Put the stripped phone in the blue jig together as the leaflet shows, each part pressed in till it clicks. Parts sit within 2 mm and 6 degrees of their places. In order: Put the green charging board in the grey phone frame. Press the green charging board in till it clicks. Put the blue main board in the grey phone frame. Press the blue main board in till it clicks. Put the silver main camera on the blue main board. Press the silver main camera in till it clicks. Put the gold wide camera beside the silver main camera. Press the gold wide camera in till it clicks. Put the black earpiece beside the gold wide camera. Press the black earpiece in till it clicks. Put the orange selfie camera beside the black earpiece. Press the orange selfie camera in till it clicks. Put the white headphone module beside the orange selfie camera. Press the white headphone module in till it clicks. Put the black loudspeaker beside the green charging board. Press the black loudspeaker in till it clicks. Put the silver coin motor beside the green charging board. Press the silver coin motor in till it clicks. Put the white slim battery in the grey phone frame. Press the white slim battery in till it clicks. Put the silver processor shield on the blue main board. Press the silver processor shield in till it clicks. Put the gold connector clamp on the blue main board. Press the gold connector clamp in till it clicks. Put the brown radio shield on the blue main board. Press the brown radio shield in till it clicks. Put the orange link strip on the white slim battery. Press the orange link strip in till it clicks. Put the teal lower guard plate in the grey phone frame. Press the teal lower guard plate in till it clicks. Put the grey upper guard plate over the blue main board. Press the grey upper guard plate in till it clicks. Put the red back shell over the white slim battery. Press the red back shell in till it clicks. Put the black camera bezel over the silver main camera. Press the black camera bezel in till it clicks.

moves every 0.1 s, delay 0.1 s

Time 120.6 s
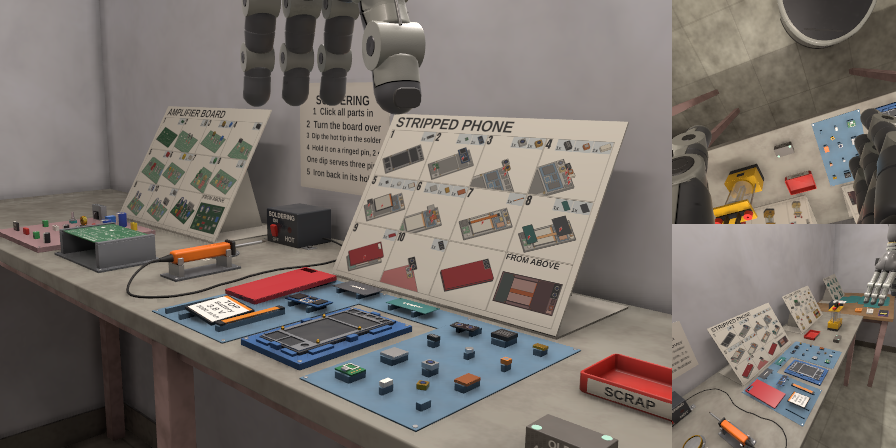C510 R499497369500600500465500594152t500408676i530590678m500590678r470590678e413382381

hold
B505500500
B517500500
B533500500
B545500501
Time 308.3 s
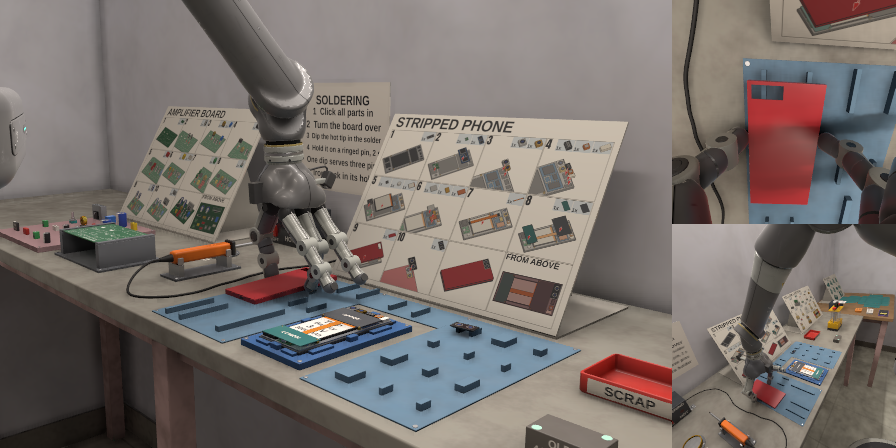C510 R482570521504600501567498426075t500449676i530624658m500547677r470625656e425428480

Rt500502501m500495501r500498502
Rt500505501i500496503m500490501r500493506
Ri500492507m500489501
Rt500507500i500490508m500489497r500493506
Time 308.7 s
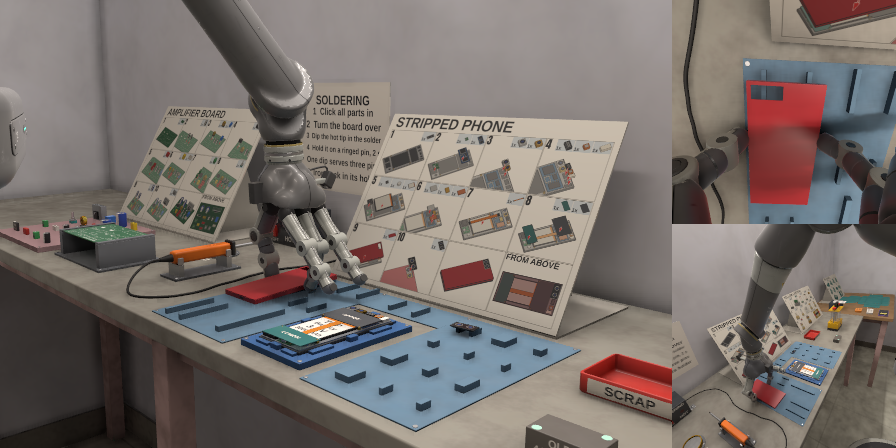C510 R482570521504600501567498426072t500450675i530620661m500545677r470622660e425428480

Rt500508500i500492506r500492506
Ri500494504r500492506
Ri500495504m500491498r500492506
Ri500495503r500492505
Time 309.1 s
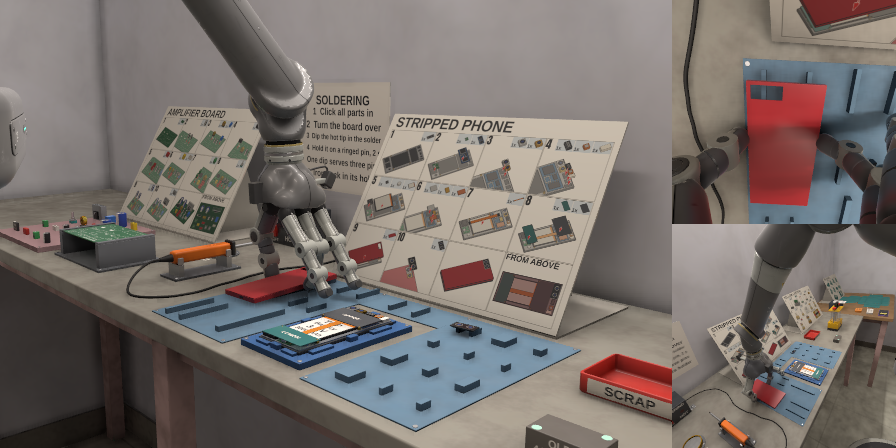C510 R482570521504600501567498426071t500451676i530610669m500545675r470613667e425428480

R500496500i500495503r500492505
R500492500
R500488500i500496502r500493504
R501486497
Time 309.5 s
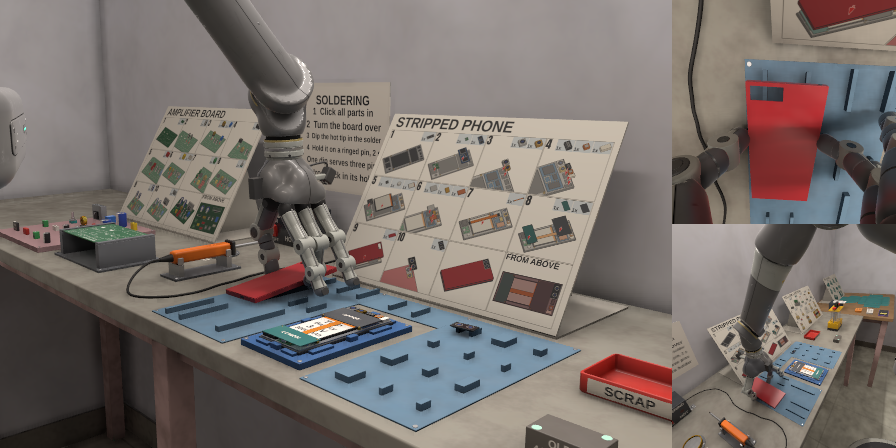C510 R482568521504600501567498426071t500451676i530605672m500546675r470604672e425427479

R505486486i500496502
R510488472499500501500i500496502r500497501
R516491457498500502500
R520493448497500503500i500496502r500498501
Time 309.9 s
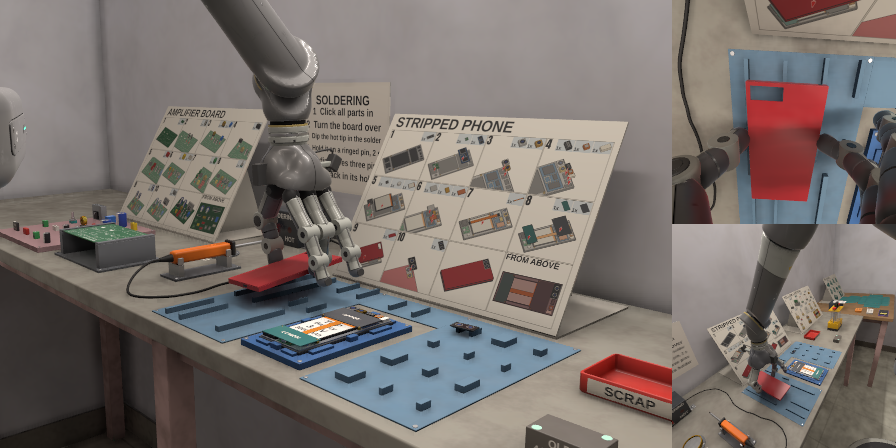C510 R485562512503600501567498426071t500451676i530600674m500546675r470599675e426421476

R522496441497500503500r500497501
R522500437497500503500
R522503439497500503500
R521506444497500503500
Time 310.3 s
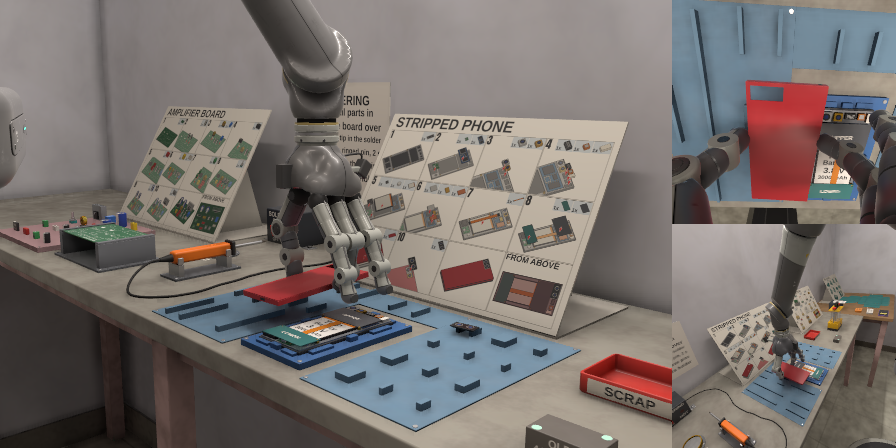C510 R494561485499600497568498426071t500451676i530598675m500546675r470595676e437414467

R516512456
R511514469498500501500
R505509484
hold
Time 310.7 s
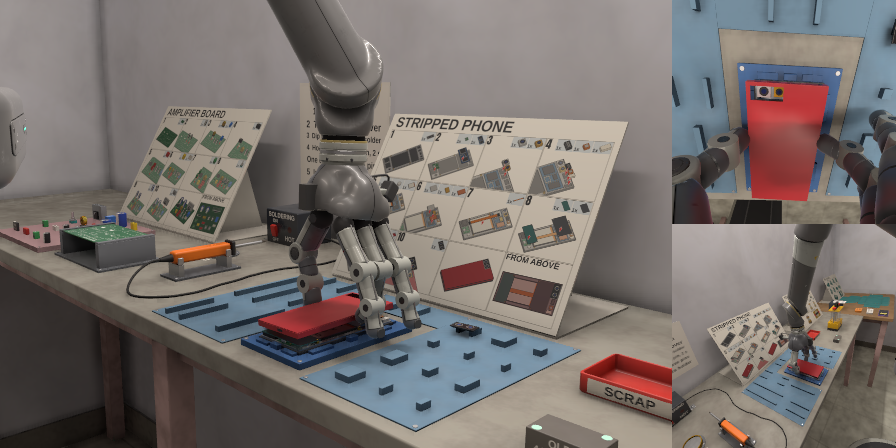C510 R500566468496600494568498427071t500451676i530598675m500546675r470595676e448414461

R500500500
hold
hold
R501502499503500504500
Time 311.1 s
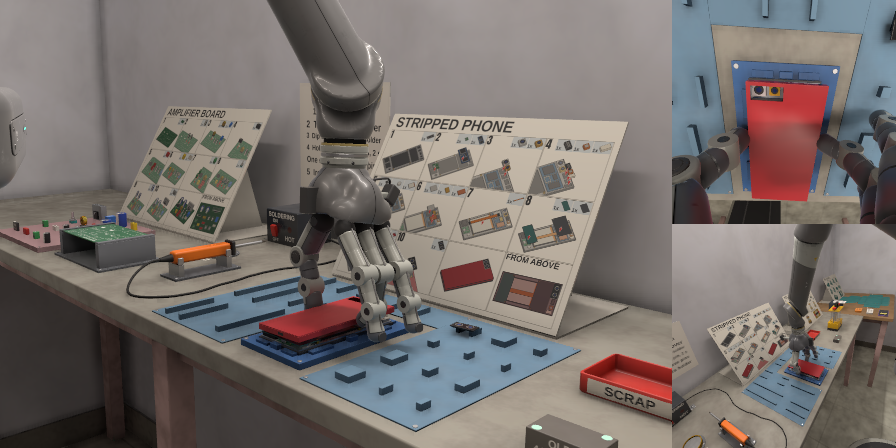C510 R500566468496600494568498427071t500451676i530598675m500546675r470595676e449415462

R502504498505500508500
R503504498504500506500
R501502500
R497501502
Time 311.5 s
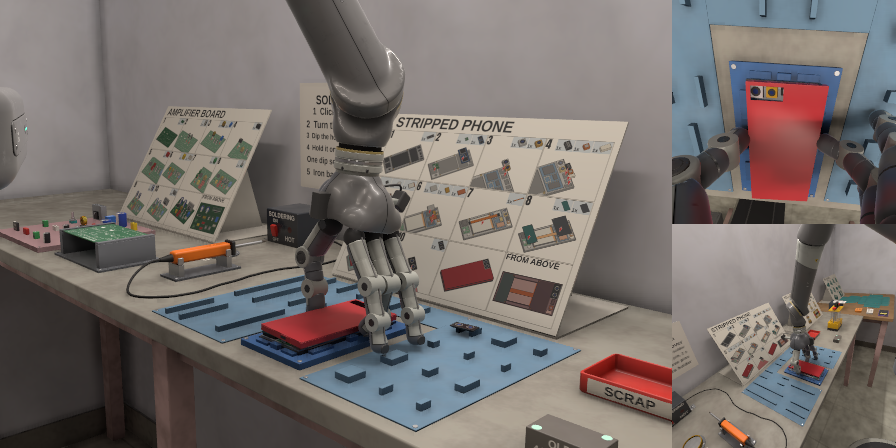C510 R501568467489599499568507427071t500451676i530597675m500546675r470595676e455416458

R498500502
R499501501498501498500
R499501501497501496500
hold
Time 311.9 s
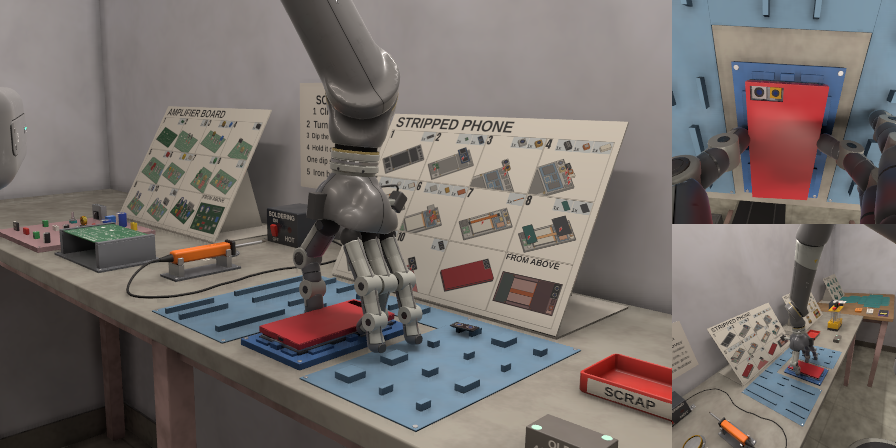C510 R500568468490599498567505426071t500451676i530597675m500546675r470595676e454416459

R500501499499500499500
R501501499
Rt500504499i500499500m500492499
Rt500501500m500497500
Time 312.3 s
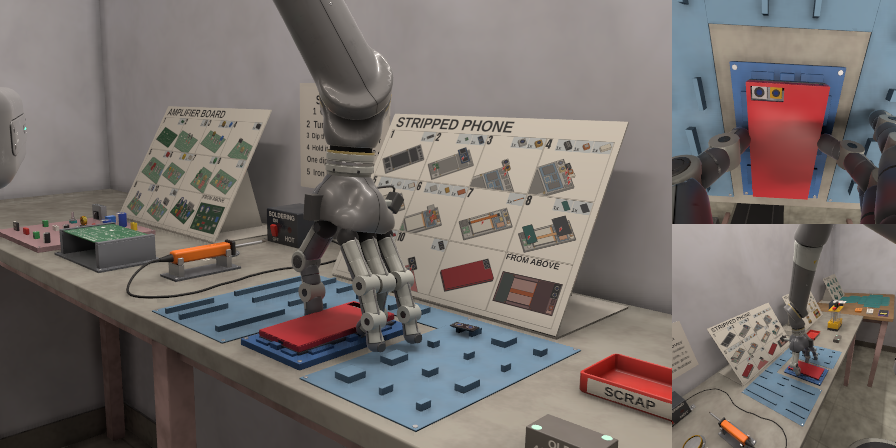C510 R500569468493600496567502426071t500452676i530597676m500546675r470595676e452417460

Rt500499500i500501500m500501501
Rt500498500i500501500m500502503
Rt500497500m500503502
Rt500496500m500504502
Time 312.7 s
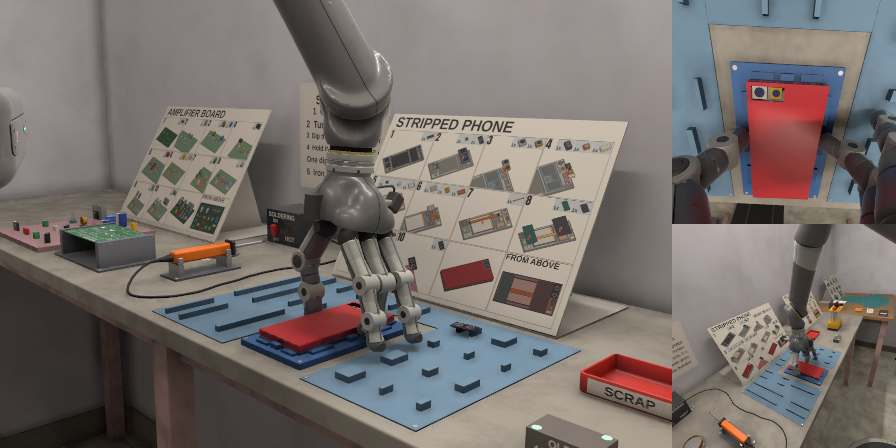C510 R500568468493600496567502426075t500450676i530598675m500548677r470595676e452417460

Rt500494500i500513492m500506501r500514492
Rt500497500i500520488m500506501r500517491
Ri500520487m500506501r500517490
Rt500499500i500514489m500505501r500515490
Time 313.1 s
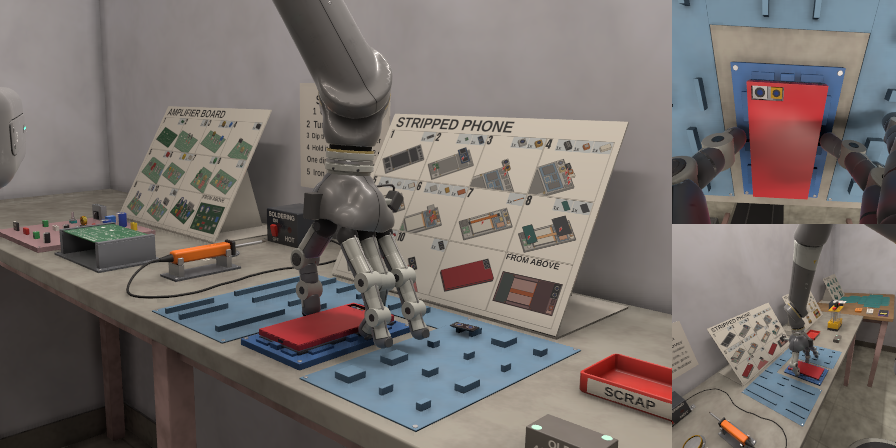C510 R500568468493600495567501426081t500446676i530612667m500551678r470608669e452416461

Ri500509493r500513490
Ri500506495m500505500r500510492
R500500499r500506495
R500492499i500501499
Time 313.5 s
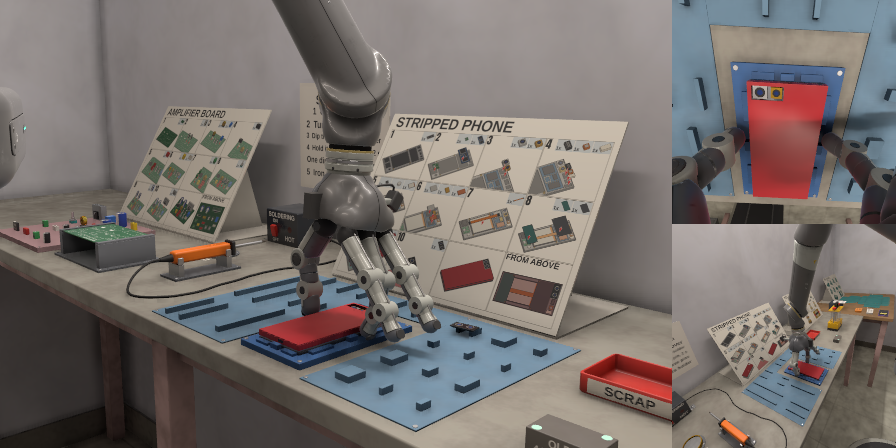C510 R500568468493600495567501426085t500445676i530624658m500553678r470622659e452416461

R500484500m500501500
R500487500m500497500
R500495500i500503497
Rm500497500
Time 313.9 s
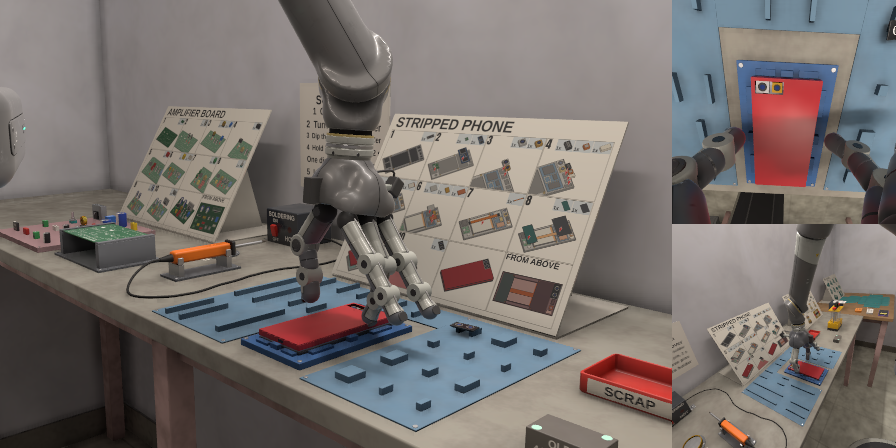C510 R500563468493600496567502426086t500445676i530622660m500555678r470625657e450413459

hold
R501500497500500499500t500504500i500503497m500496500
R507499483498500494500t500505500m500495500
R512498470497500490500m500495500
